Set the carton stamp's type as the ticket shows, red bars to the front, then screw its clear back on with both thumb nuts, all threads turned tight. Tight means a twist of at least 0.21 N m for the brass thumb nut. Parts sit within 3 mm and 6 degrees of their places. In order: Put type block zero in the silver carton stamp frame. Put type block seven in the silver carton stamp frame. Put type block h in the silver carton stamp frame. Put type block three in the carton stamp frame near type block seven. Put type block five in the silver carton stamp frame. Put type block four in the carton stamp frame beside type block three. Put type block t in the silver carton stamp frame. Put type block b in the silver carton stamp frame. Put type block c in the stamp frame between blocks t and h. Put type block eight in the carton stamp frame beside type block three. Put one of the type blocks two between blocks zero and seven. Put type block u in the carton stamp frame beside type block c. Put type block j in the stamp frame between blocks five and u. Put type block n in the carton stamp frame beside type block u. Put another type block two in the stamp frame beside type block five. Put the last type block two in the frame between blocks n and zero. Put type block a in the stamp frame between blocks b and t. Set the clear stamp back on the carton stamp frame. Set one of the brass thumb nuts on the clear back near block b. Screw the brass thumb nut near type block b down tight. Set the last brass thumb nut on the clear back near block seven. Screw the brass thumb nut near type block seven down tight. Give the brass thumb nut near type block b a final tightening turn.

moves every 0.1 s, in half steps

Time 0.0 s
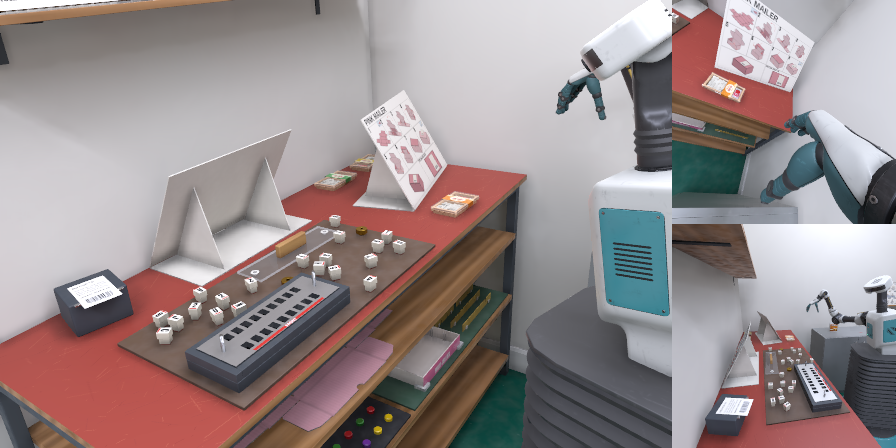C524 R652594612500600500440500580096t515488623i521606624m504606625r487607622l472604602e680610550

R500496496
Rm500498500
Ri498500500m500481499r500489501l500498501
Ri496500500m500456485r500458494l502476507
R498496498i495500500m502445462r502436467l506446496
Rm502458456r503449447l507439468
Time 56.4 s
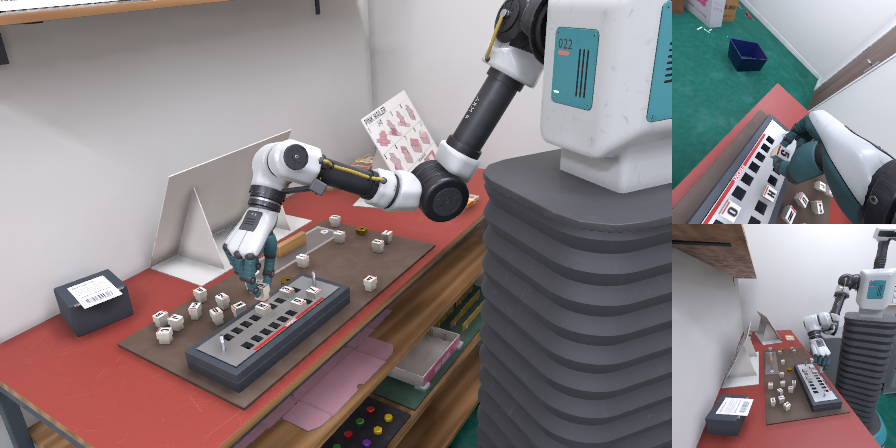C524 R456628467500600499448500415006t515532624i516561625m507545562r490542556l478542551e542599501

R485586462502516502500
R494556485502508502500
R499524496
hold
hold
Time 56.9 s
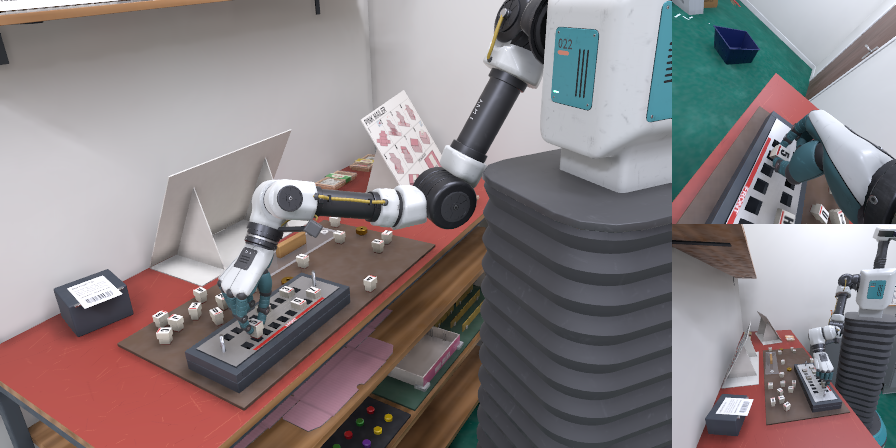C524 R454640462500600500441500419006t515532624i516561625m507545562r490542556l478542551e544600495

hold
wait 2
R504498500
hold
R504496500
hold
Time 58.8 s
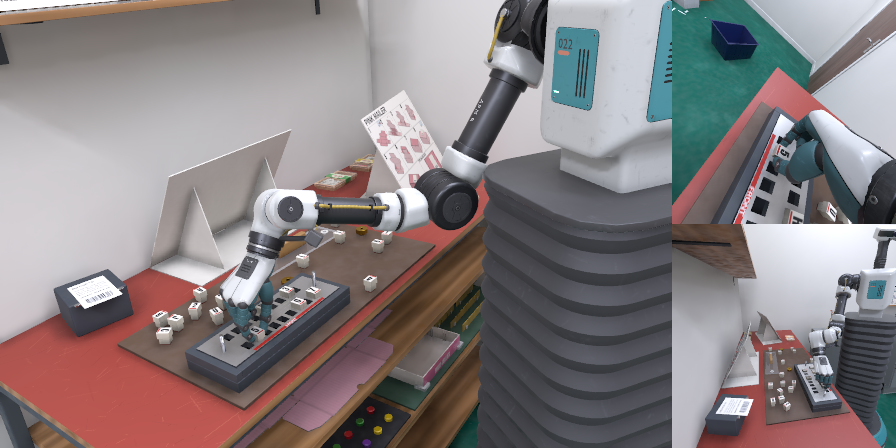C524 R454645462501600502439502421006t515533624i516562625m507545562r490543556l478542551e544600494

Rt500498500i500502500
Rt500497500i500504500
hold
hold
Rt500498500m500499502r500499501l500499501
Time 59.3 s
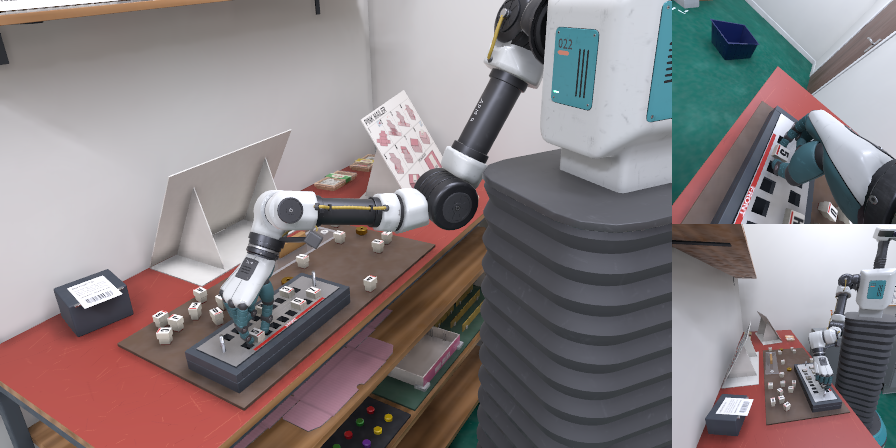C524 R454645462501600502439502421011t515529624i516565625m507545562r490543556l478542551e544600494

Rm500499503r500499502
Rl500500501
Rm500499505r500499504l501499504
Ri499501500m500500503r500499504
Rt500499501i499501501m500498504r500500504
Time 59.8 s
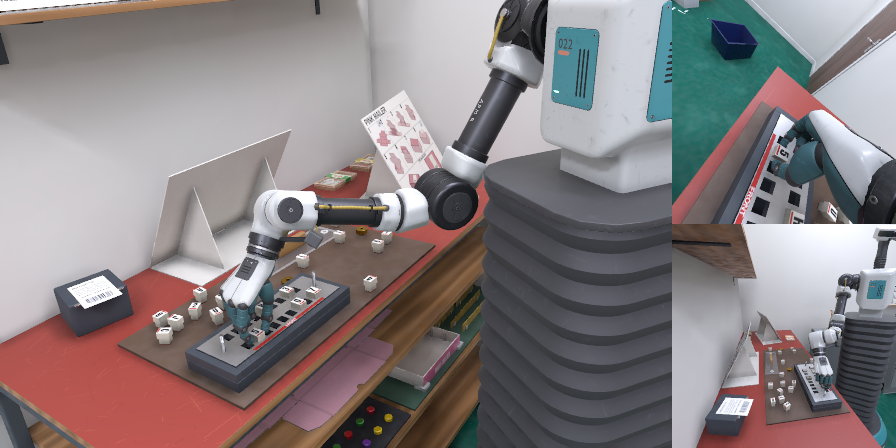C524 R454645462501600502439502421012t515527624i515566625m507544568r490541561l478540555e544600494

Rm500499504r500501503l500500502
Rt500499500r500500502
Rr500500502l500500502
Rm500500502r500500502
Rr500500502l500500502
Rm500501502r500499501
Rr500499501
Rl501499501
Rm499501501
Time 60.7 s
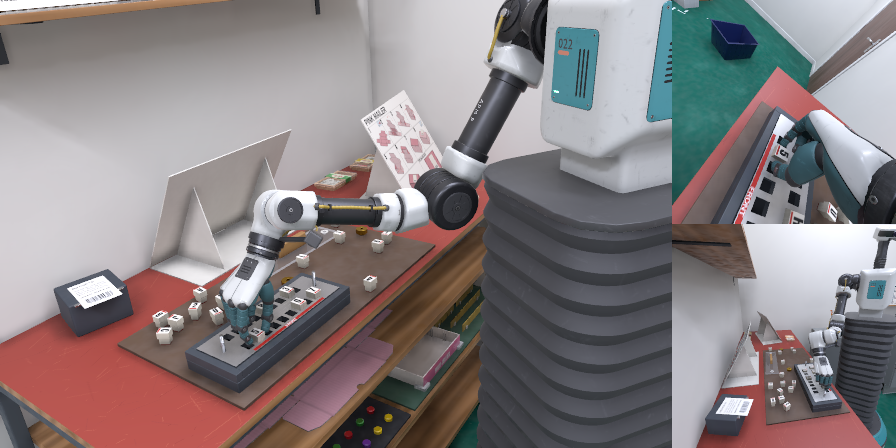C524 R454645462501600502439502421014t515526624i515567626m507543574r490540566l478540559e544600494

R502488498
R502470498
R509458507t500495500i500506499
R527464526
R550476549i500505500
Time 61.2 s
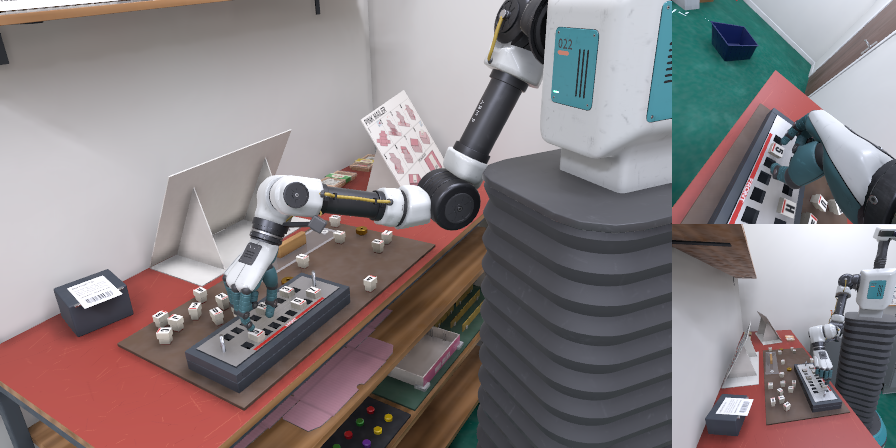C524 R457639465501600502439502421021t515522624i515572625m506544574r490540566l479539560e546601496

R572486570
R586490583498500500500
R589494590
R591498592
R591500590500500500500
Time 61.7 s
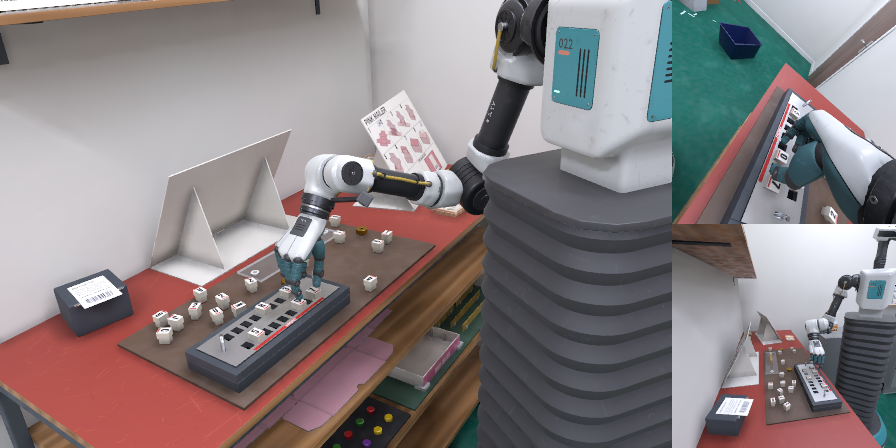C524 R479637487500600501439501421022t515521624i515573626m506544574r490540566l479539560e565605523

R590502588
R588504588
R583506581498500500500
R574508572
R566508565
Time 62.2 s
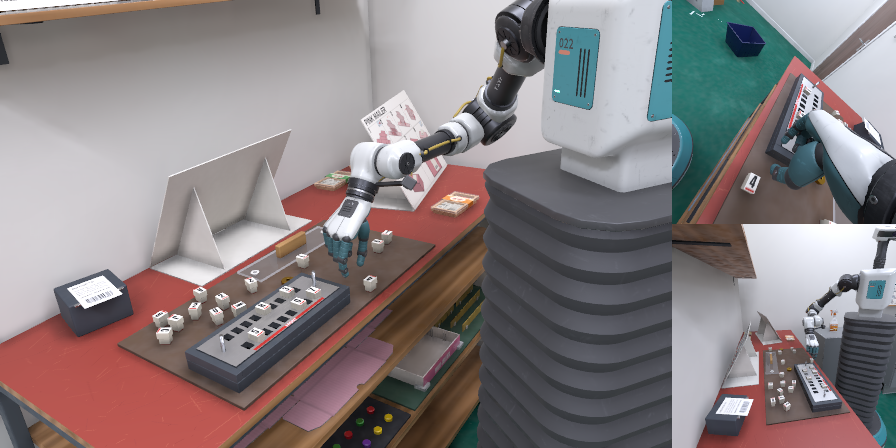C524 R500639509499600500439500421022t515521624i515573626m506544574r490540566l479539560e581581566

R554512551
R542516537
R526514521
R511506509
R502502502500500498500
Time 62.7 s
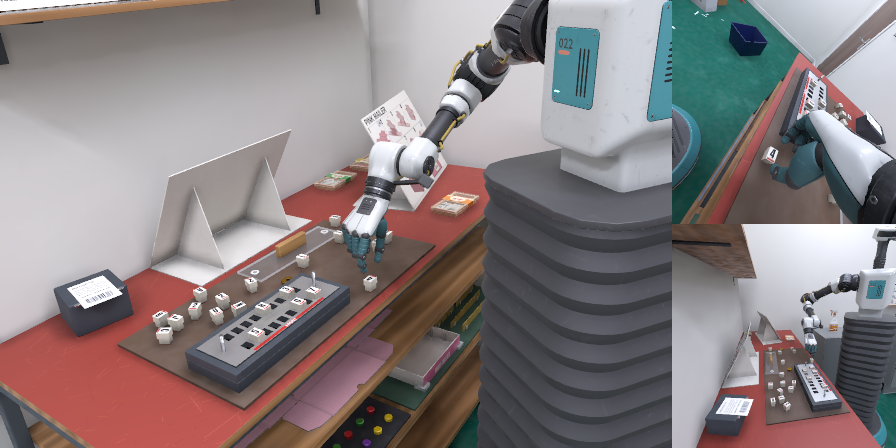C524 R508642516499600500439500421022t515521624i515573626m506544574r490540566l479539560e579559580

hold
hold
hold
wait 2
R499498496
R497498496
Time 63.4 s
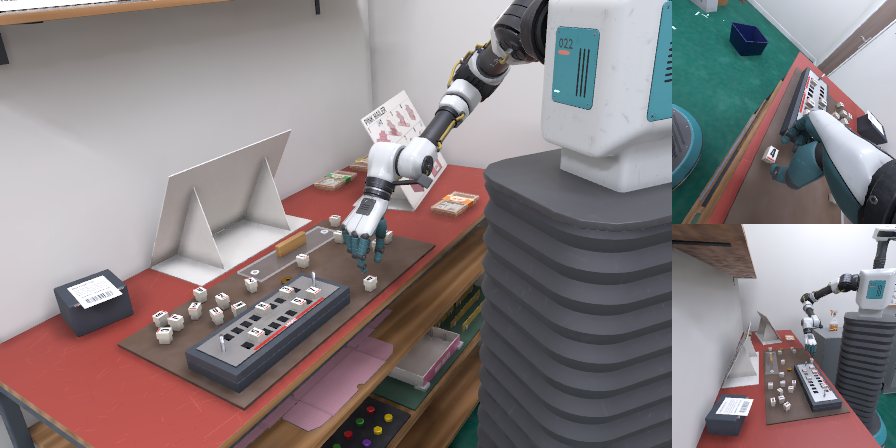C524 R508642516500600500439500421022t515521624i515573626m506544574r490540566l479539560e579559579

hold
hold
R497514494
R495530489500498500500
R497538490500496500500
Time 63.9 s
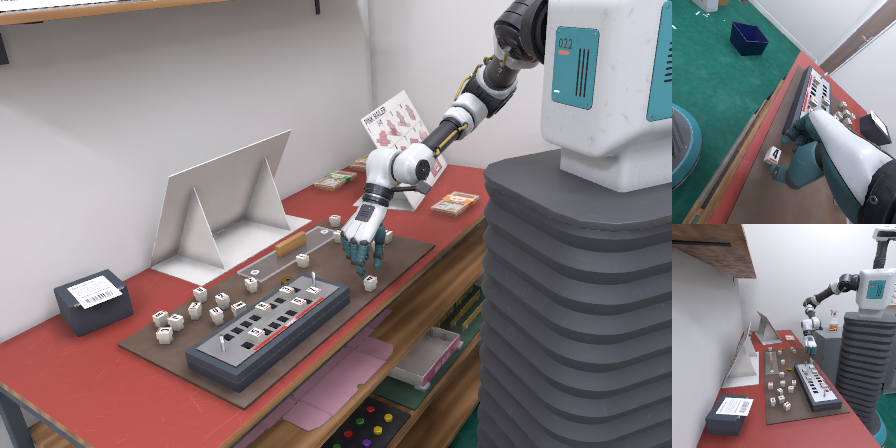C524 R508646515500600500439500421022t515521624i515573626m506544574r490540566l479539560e584568575

R499534494t500505500i500494500
R500526496
R500516498i500494500
R498506498t500504501i500494500
R498500498i500495500
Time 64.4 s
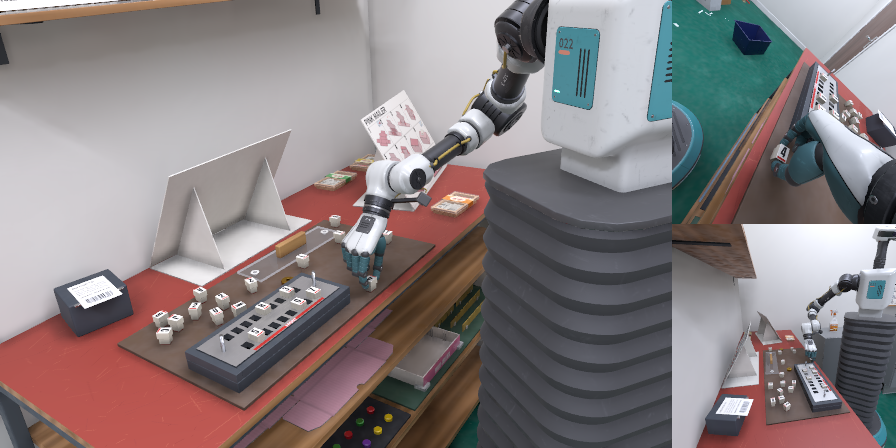C524 R508652515500600500440500420013t515527625i515566626m506544574r490540566l479539560e588577569

Rt500504500
Rt500503499i500495499
Rt501508497i501490497m500500497r500500498l500500498
Rt501511497i502488496r500500497l501500497
Rt501512497m500500497
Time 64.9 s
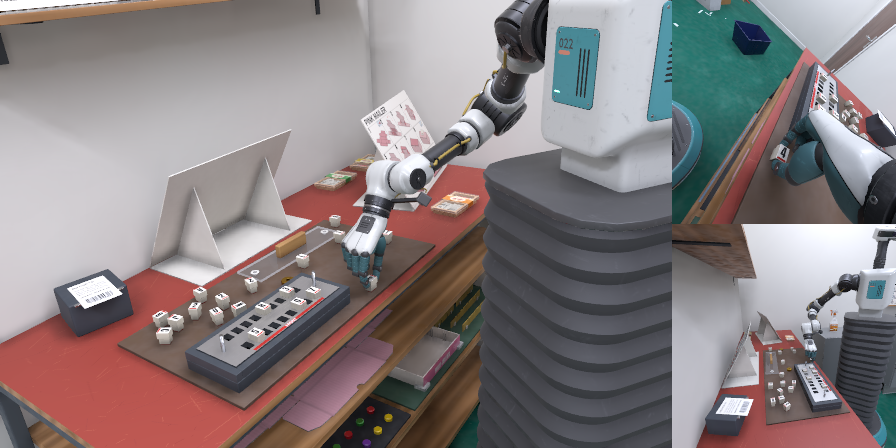C524 R508652515500600500440500420010t515528624i516563625m506544572r490540564l479539557e588577569

Rt501514496i502488496m500500497r500500497l501501497
Rm500500497r500500497
R498488498m500500497l500500498
R498472498i502487496m500500497r500500497l500500498
R489446493500510500500
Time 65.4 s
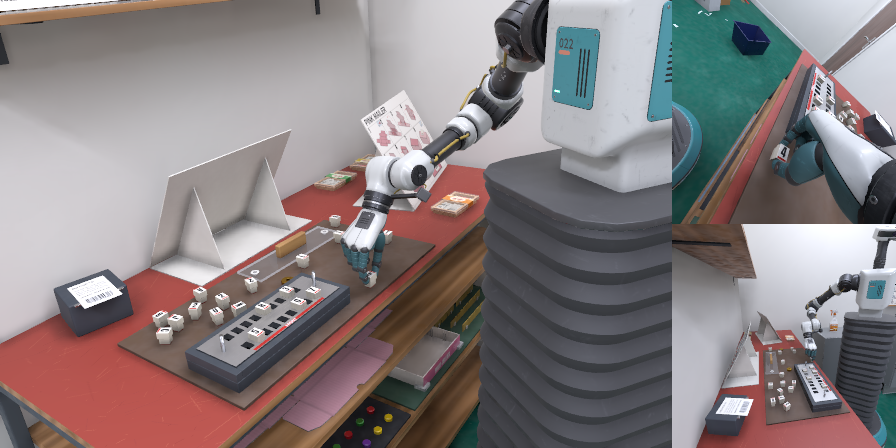C524 R507648515500600500439500420010t515529624i516563625m506544567r490540560l479540554e586574571

R472420484500528500500m500500497r500501497l500501498
R453412474500544500500
R440428466500556500500m500500497r500501498l500501498
R432448463500564502500
R434462463500564502500
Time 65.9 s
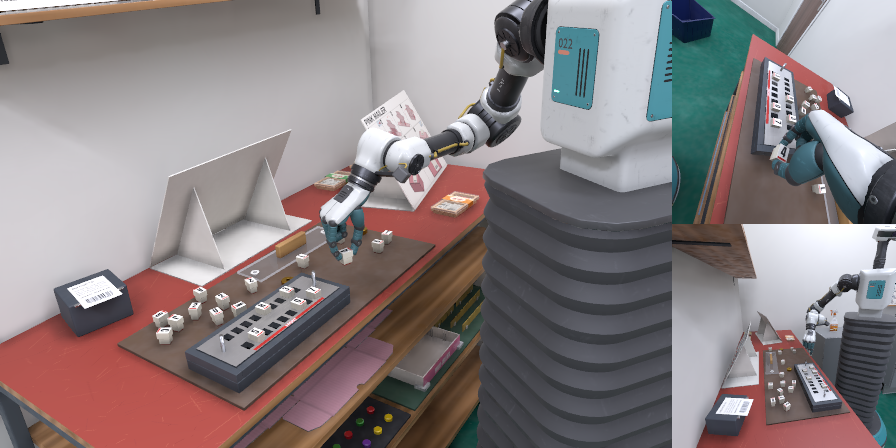C524 R494631509499600499411499454010t515529624i516563625m506544564r490541557l478541551e584582565

R436470466502564500500t502513497m500501499r499501499l500501499
R436474466502562498500
R430480463500566498500
R422488460500574498500
R417498455502580498500
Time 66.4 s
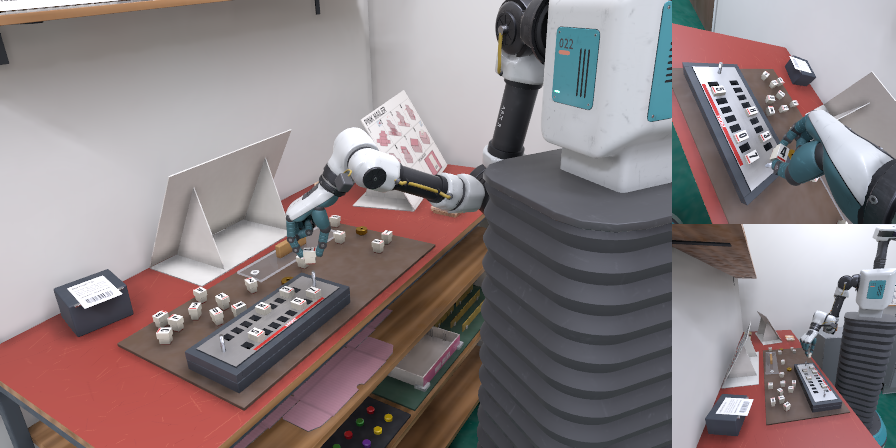C524 R475626501500600499401500514010t515528624i516563625m506545563r490542556l478542551e574608518

R417508453502582498500
R429528457502570500500
R446556467502554500500
R468568480502532500500
R489556491502514500500
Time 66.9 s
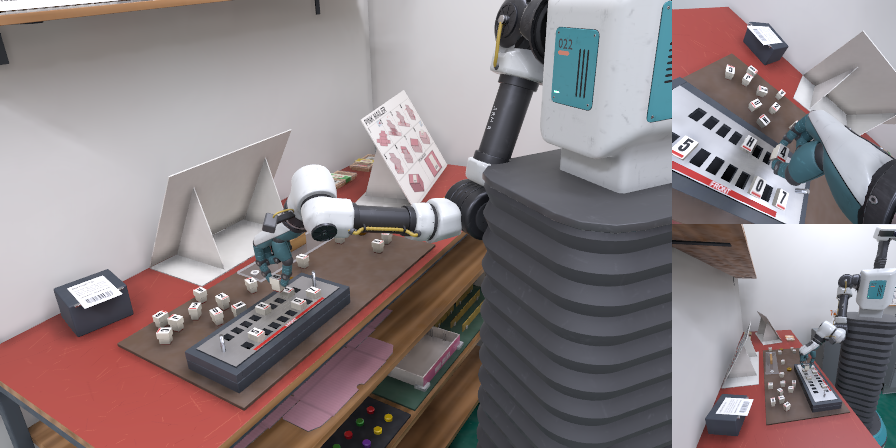C524 R461637493501600500419501558010t515528624i516563625m506545563r490542556l478542551e558605492

R500534496
R502516496
R502504496
R502500498
hold
hold
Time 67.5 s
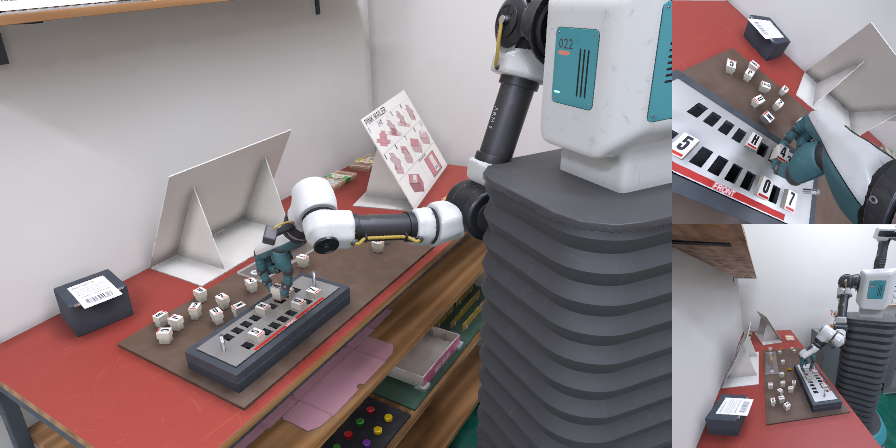C524 R461641493500600500419500559010t515528624i516563625m506545563r490542556l478542551e559605492

hold
hold
hold
R504496499
hold
R504496499
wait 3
R502500500500502500500
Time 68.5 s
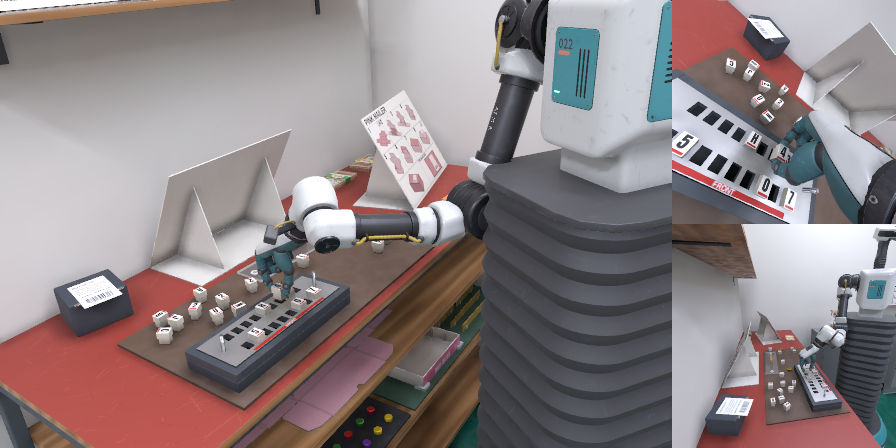C524 R461641493500600500419500559010t515528624i516563625m506545563r490542556l478542551e559606492

R500504502500504500500
R500506502500504498500
R500506500
R502506500
R502508500
